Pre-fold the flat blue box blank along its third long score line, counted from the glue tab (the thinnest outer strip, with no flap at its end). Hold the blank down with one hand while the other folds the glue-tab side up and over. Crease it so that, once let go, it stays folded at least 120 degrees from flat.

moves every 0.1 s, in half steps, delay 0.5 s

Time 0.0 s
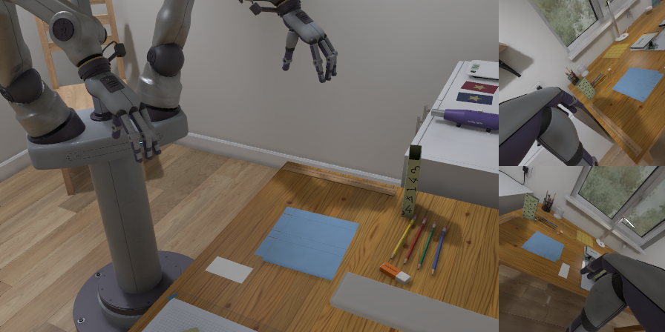C531 R430622491500600501573501432106t516488636i528615637m505616638r482616634 L527615568500600501427500568105t517512636i528385637m506384638r482384634

hold
Rt508504502i500504499m500501500
Rt541529501i502517492m500512499r500505499
Rt564563486i503527485m500527494r498516494
Rt557591463i504538471m500542482r497530486
Rt514598448i503527477m500540477r497530483
Rt486570459m500525483r497529478
Ri500504496m500509492r499511491
Rt486511495i500501499m500501499r500504496
Rt493498507i499493507m500471520r501490509
Rt490488515i498482516m500411523r506440525
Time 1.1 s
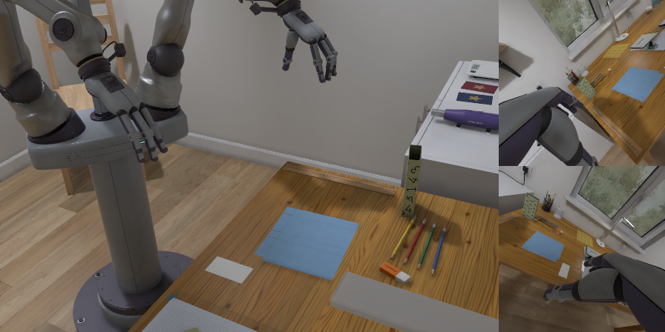C531 R430622491500600501573501432084t580541624i531641623m506641632r481631629 L527615568500600501427500568105t517512636i528385637m506384638r482384634

Rt482481518i497478519m500374485r510389500
Rt476480513i497474518m500393450r510386467
Rt480486508r506425443
Rt489493501i499491504m500485470r502473462
Rt495497499i500497501m500497489
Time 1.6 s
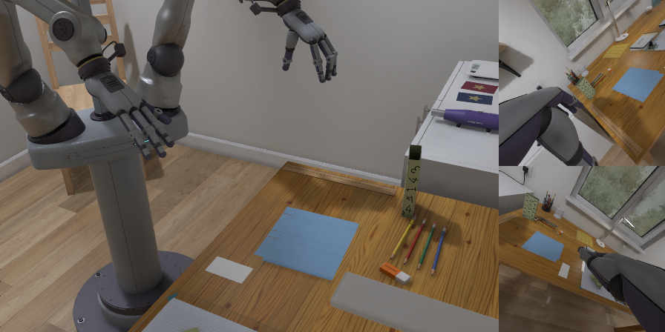C531 R430622491500600501573501432027t564609588i533653612m505652627r479650617 L527615568500600501427500568105t517512636i528385637m506384638r482384634

Rt499498499r500499491
Lt508496501i500496499m500499500
Lt540471501i501489495m500488499r500496499
Rt499499500 Lt564438485i503473485m500473494r498484494
Lt557410463i504465475m500457482r497470485
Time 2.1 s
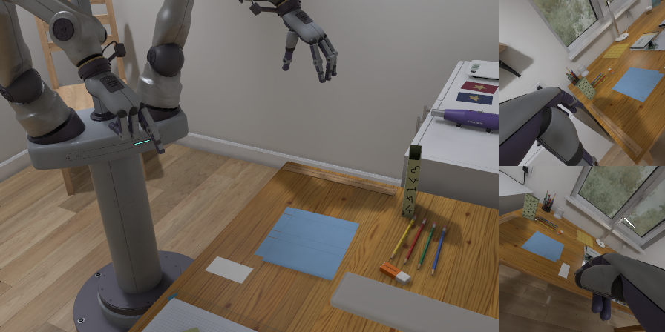C531 R430622491500600501573501432000t538588605i529625632m505529588r489526586 L527615568500600501427500568105t517512636i528385637m506384638r482384634

Lt514402448i504468474m500459477r497469483
Lt483427457i502482482m500476484r497472479
Li501492491m500487488r498485487
Lt487489495m500495494r499490490
Lt493496499m500496495
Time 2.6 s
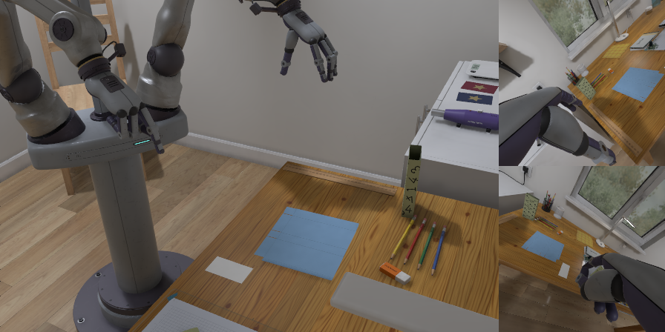C531 R430622491500600501573501432000t536586604i529625632m505528584r489525577 L527615568500600501427500568091t568475632i530367629m506366635r481375631

R502508498500498502500 L501506494502502502500
R503520495503494505500 L502514483504508501500i500499499
R504536491508486507500 L505526468505514503500i500499498r500499499
R506552489510480506500 L509536455505518505500t501500500
R506568482509476502500 L512548444506522507500t501500500
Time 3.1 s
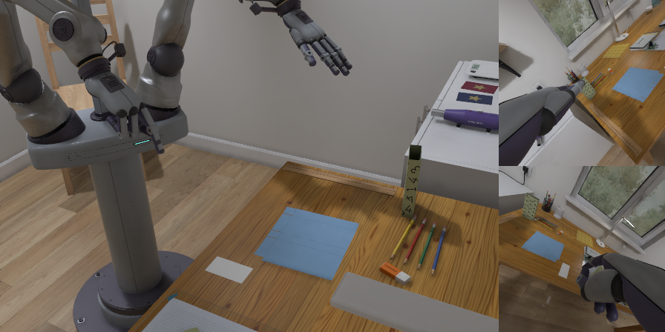C531 R430622491500600501573501432000t536586604i529625632m505528584r489525577 L527615568500600501427500568035t565387583i533341606m505331612r478341607

R506578482509474496500 L513556440503526505500
R506586480506474490500 L515564439499526504500
R506592482501476485500 L515570439494526501500t499500500
R508594482499476486500 L515572439494524499500
R510594479501476487500 L516576441493524497500
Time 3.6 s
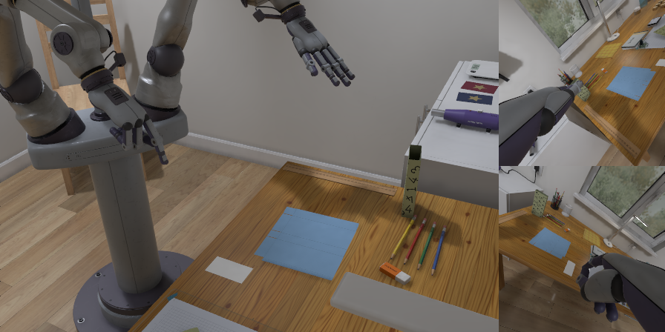C531 R431629490495600505579507439000t536586604i529625632m506528584r489525577 L528620562498600504434495575034t562386582i534340604m506330611r478339605

R512592479505474487500 L516578443493524497500
R511584477509472486500 L516578441495522497500
R511574477511472483500 L518580443495524497500
R509566477512474481500 L519578447496526499500
R507564478511474475500 L522576452497526503500
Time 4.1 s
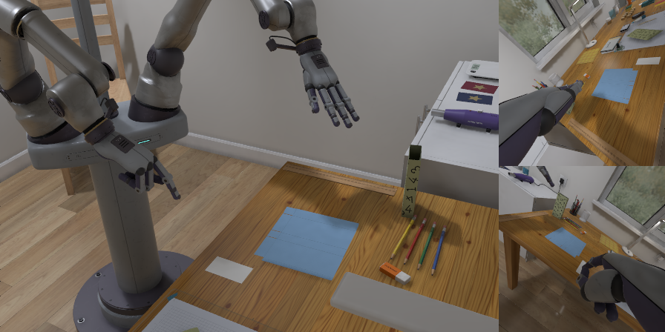C531 R433655484503600509592501461000t536586604i529625632m505528584r489525577 L532639544496600504456495589034t561386582i534340604m506330611r478339605

R508562480508476472500 L523572456495528505500
R508560482505478468500 L525572464491528506500
R511558485501480467500 L523572466487526505500
R511554485497484468500 L522570471484524503500
R510548490494488471500 L520562477484520500500
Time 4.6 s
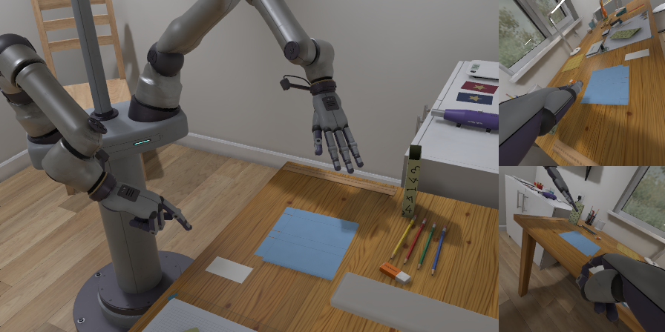C531 R437675479515597519598489484000t536586604i529625632m505528584r489525577 L537660529497600500477499597034t561386582i534340604m506330611r478339605

R508538492492494475500 L515550482485514497500
R507530494494498481500 L512540487487510499500
R505520497495498487500 L506528490491506498500
R503514497496498493500 L505518495493504497500
R502506500499500496500 L503508495
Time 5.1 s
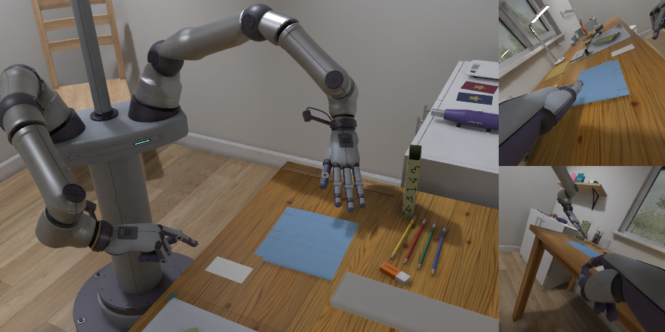C531 R440690475537589525592461502000t536586604i529625632m505528584r489525577 L543679519492599492502508600034t561386582i534340604m505330611r478339605

hold
L500500500
hold
R500502500
L498504500
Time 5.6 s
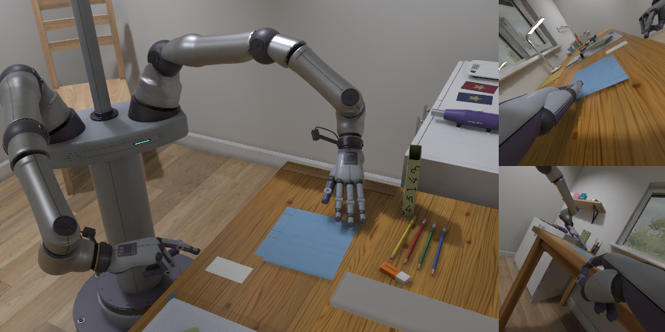C531 R442696473548585522586449506000t536586604i529625632m505528584r489525577 L545687515493598484509517598034t561386582i534340604m505330611r478339605

L494514499
L492522502
L497528505
L500524508m500502503
L500520508m500502503
L492518512m500503504r500501500
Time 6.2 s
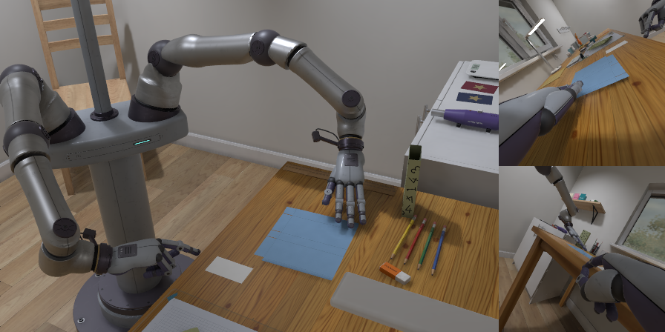C531 R442696474549584522586449506000t536586604i529625632m505528584r489525577 L545688515493598483509517598034t561386582i534340604m505330611r478339605

L479516517m500504504
L460512525506502501500m500505506
L446510532m500506507
L437510538507504503500i500501501m500505506r500502503
L433510539507506503500r500503503
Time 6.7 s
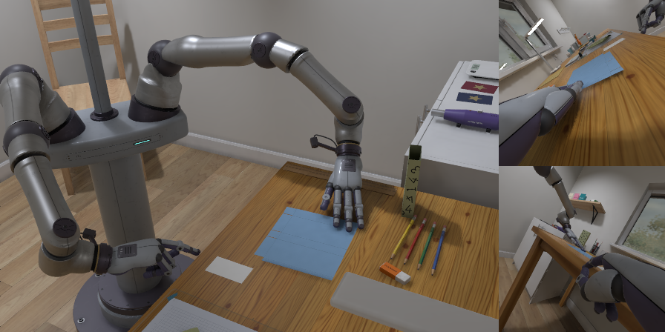C531 R442696474549584522586449506000t536586604i529625632m505528584r489525577 L544692516494598481510520598036t561386582i534340604m506326606r477337603

L433510539
L433510539506506501500i500501501m500506507r500504504
L433510539m500506508r501505505
L435510539508506500500i500502501m500507509r501507508
L433510539i500502502r501508509
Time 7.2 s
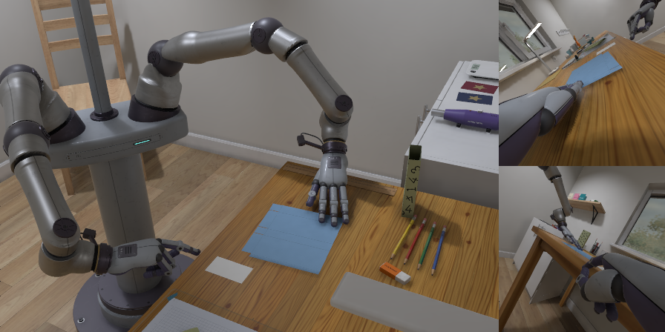C531 R442696474549584522586449506000t536586604i529625632m506528584r489525577 L535693522494598480509520597037t561386582i534339603m506326605r477336602

L431510540507506503500i499504504m500508510r501506508
L440512536507506503500i500502502m500508510
L453514527509506502500i500502502m500509511r501506507
L469514517m500509511r501505506
Li500501501m500510512r501506507
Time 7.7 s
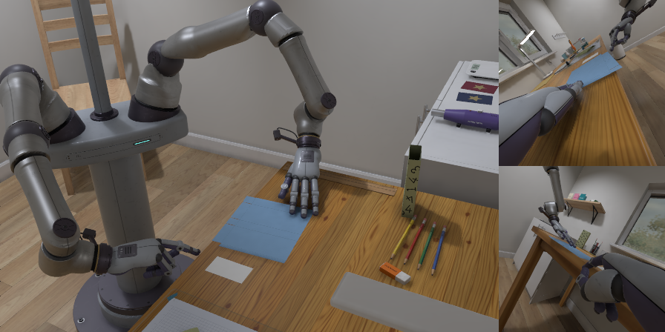C531 R442696474549584522586449506000t536586604i529625632m505528584r489525577 L519693531494598480512520597037t562386582i534339603m505326605r477338602

L490514508m500511513r501505506
Lm500512513r501506507
Lm500511512r501506508
Li500500501m500512513r501507508
Li500500502m500512513r501506507
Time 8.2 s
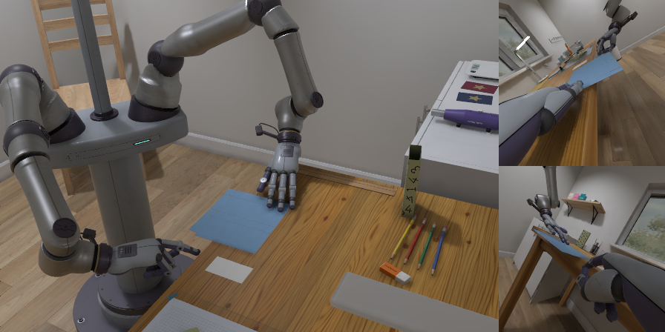C531 R442696474549584522586449506000t536586604i529625632m505528584r489525577 L507692538493598479513521597035t562386582i533341605m506328608r478339604

R508498508 Lm500513513r501505505
R524496534500502498500 Li500499500m500513514r501506507
R532492550 Li500501501
R524484544500504500500 Li500502502
R517476529 Li500499499m500513514
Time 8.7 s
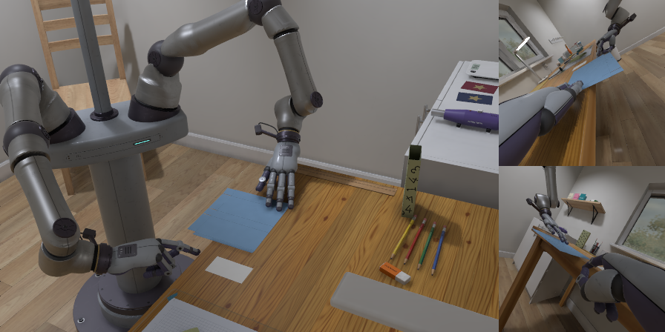C531 R442696474549584522586449506000t536586604i529625632m506528584r489525577 L507692538493597479513522597034t562386582i533342605m506329609r478339606

R514466517500502500500 Lm500513514r501505506
R517464513500502500500 Li500499499
R526464515500502500500 Lr501505505
R531470522500502500500 Li500500499m500514514r501506506
R532482532
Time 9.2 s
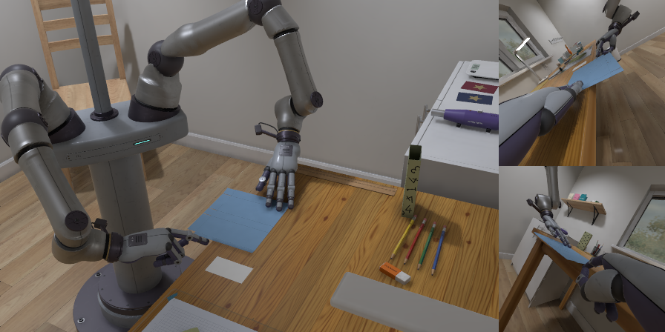C531 R447694482550584521586448504000t536586604i529624632m506528584r489525577 L507692538493597479514522597034t562386582i533342606m506329610r478340606

R537488539 Li500501500r501505505
R545488545
R550486548 Li500500501r501505506
R551482544 Li500500501m500514514r501504505
R549482538
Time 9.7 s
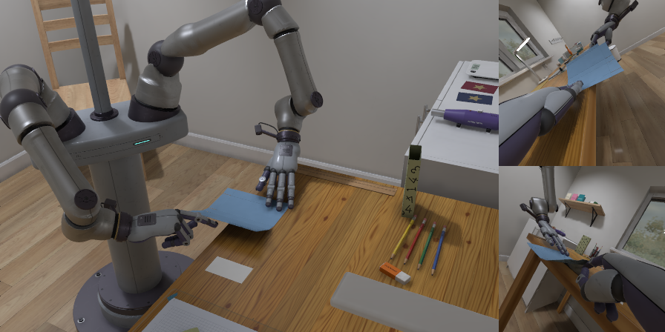C531 R453686487550584520586449502000t536586604i529624632m506528584r489525577 L507692538493597479514522597034t562386582i534341605m506329610r478340606

R543486536499500504500
R534490535495500507500
R526494533492500510500
R517496529492498510500 Li500500499m500515515
R509498521492498512500
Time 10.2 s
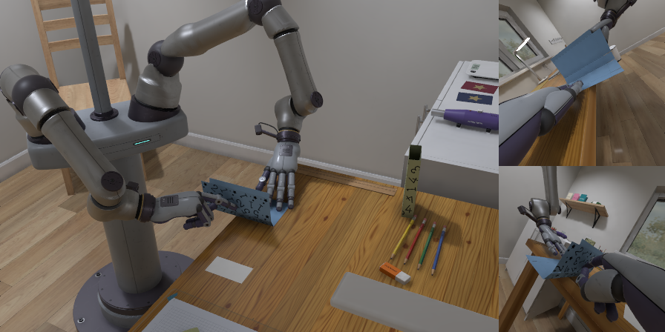C531 R465682498550584519586449502000t536586604i529624633m505528584r489525577 L507692538493597479514522597034t562386582i534341605m505329610r478340606

R506496511492500512500 L492508502
R503496505492500512500 L490486492
R500494502492500512500 L491470488
R500494500492500512500 L492470493m500511510r500499499
R500494498492500510500 L502476510m500507505r500496496
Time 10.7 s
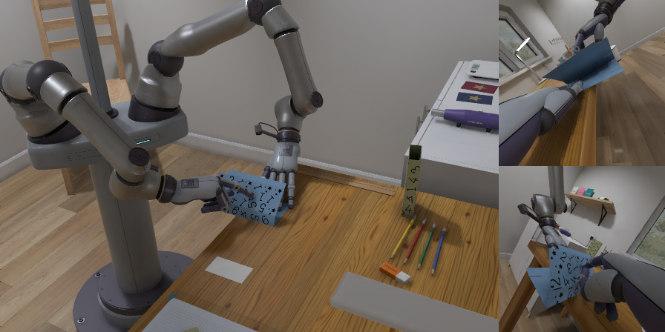C531 R473679508543589515589456505000t536586604i529624633m506528584r489525577 L507692538493597479514522597034t562386582i533342606m506329610r478340606

R500494498492498510500 L514478536m500499499r500496495
R500496500492498510500 L525480560m500492493
R500504498494500510500 L531478575m500489490
R497514495496500509500 L534476579m500490490
R496520493495500507500 L533470575m500493492
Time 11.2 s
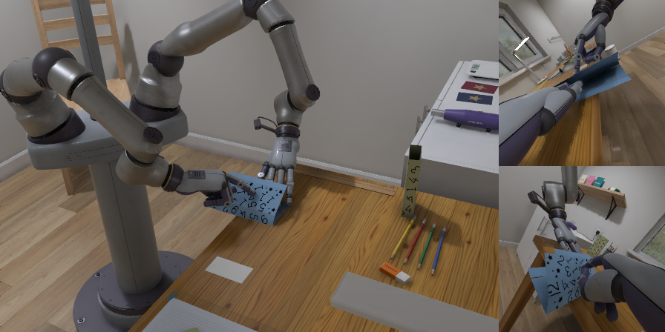C531 R473678508533594509594466508000t536586604i529624632m505528584r489525577 L505686537492598483514518597027t562386582i533342605m505343624r478343610

R494522489 L529466565
R493520487 L521468551
R493518487 L516470535m500499499
R494516491i500499501 L511474522
R494514493 L507480513
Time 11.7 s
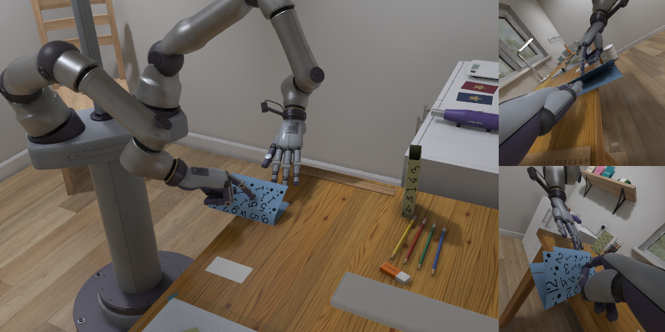C531 R472680507525597504596475511000t536586604i529625632m506528584r489525577 L513680554492598483515518597032t561386582i533342605m506333614r478340606

R499512494 L503490505
R499510496i500500499 L501494504
Ri500501499
hold
Ri500498501
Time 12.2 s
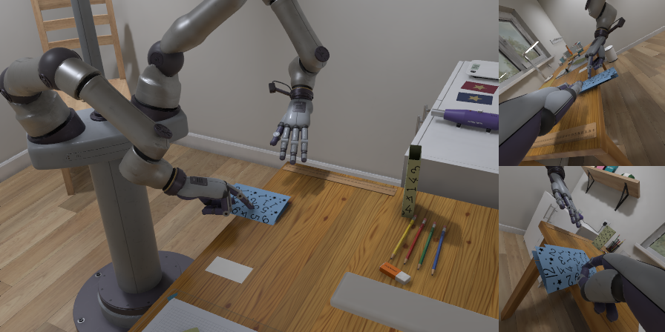C531 R471684505524597503596475511000t536586604i530625632m505528584r489525577 L518672565492598484515517597033t561386582i533342605m505330610r478340606

hold
R500502500i500497501
R500506500
R500510500i500498501
R500510500i500498501
hold
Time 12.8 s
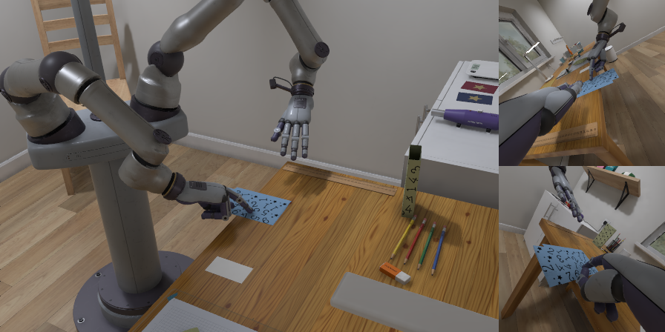C531 R471686504524597503596475511000t536586604i530625632m506528584r489525577 L518671566492598484515517597034t561386582i533342605m505330610r478340606

R500508500
Ri500496502
hold
hold
R497482503i500496502
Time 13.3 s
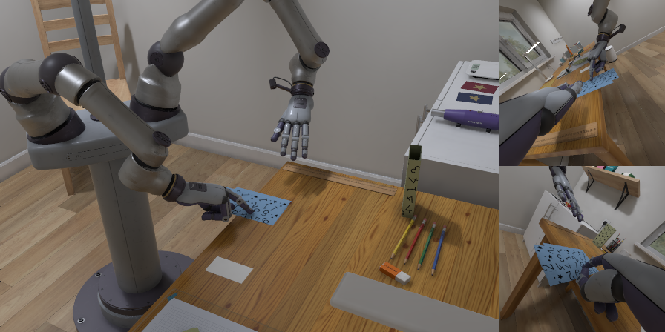C531 R471687504525597503596475511000t536586604i530625632m506528584r489525577 L518671566492598484515517597034t561386582i533342605m505330610r478340606

R492460508499500504500i500495502
R477452524i500498501
R460462540i500502499
R449478546
R447494548
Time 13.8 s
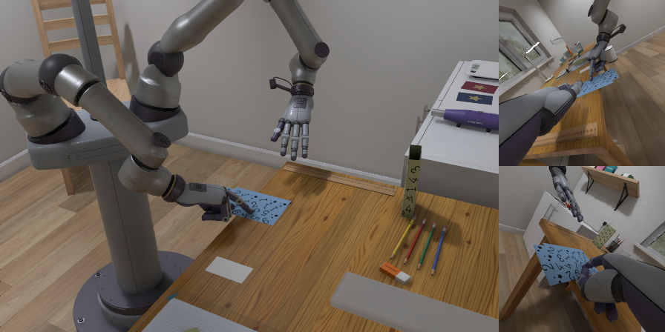C531 R470686504525597503596474511000t536586604i529624633m506528584r489525577 L518671566492598484515517597034t561386582i533342605m505330610r478340606

R445500549
R446502551502498500500
R446510551
R451520548
R472530529500498502500
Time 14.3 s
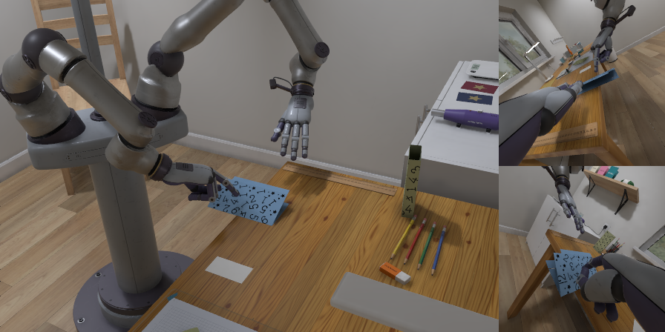C531 R460678514524597502596476511000t536586604i529624633m505528584r489525577 L518671566492598484515517597034t561386582i533342605m505330610r478340606

R494536510
R517528492
R533512481
R547502471
R557500463
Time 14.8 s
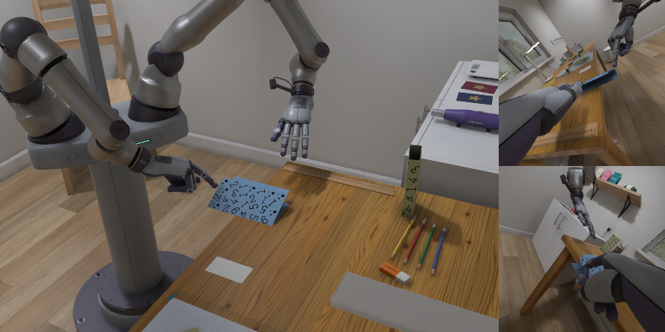C531 R448681525524597503596476512000t536586604i529624633m506528584r489525577 L518671566492598484515517597034t561386582i533342605m505330610r478340606

R563498462
R563498462
R563500462
R563500462
R563500460
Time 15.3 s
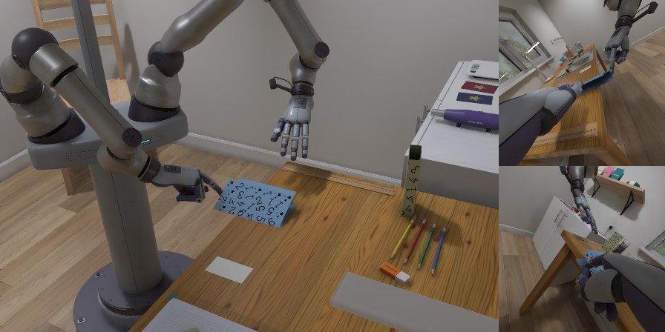C531 R457685520523597504596476512000t536586604i529624633m505528584r489525577 L518671566492598484515517597034t561386582i533342605m506330610r478340606

R561498462
R563498462
R561500462
R547500471
R529500481
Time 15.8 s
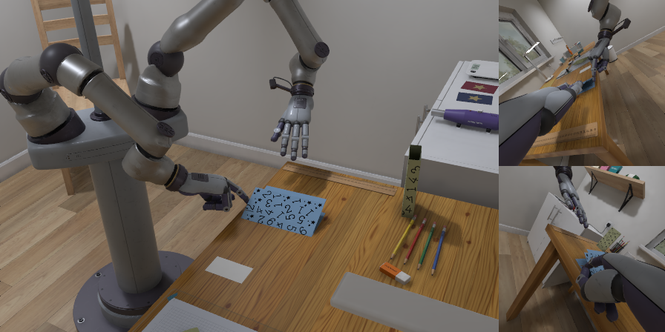C531 R474685509523597504596477513000t536586604i529624633m505528584r489525577 L518671566492598484515517597034t561386582i533342605m505330610r478340606

R505496497
R486494509
R471474517
R465454520
R465434520
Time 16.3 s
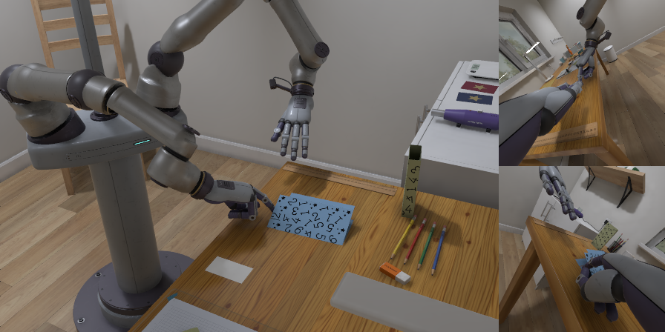C531 R487685501523597504596476513000t536586604i529624633m506528584r489525577 L518671566492598484515517597034t561386582i533342605m505330610r478340606

R468426521
R471430519
R479442515
R487460507
R495478503
